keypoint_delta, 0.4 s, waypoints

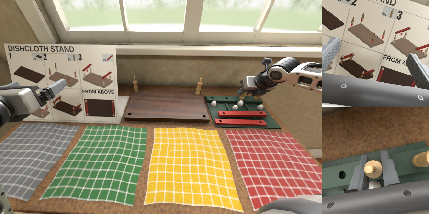R 391 351 492, 2 82 57, 100 0 -4, 20. L -337 188 298, -13 21 97, 99 0 14, 110. Base. Head -18 42. Camera 404, 0 67 74, 100 0 0

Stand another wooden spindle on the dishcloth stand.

R500495500520499499481499501 L500500500499501500499499499 B500500500
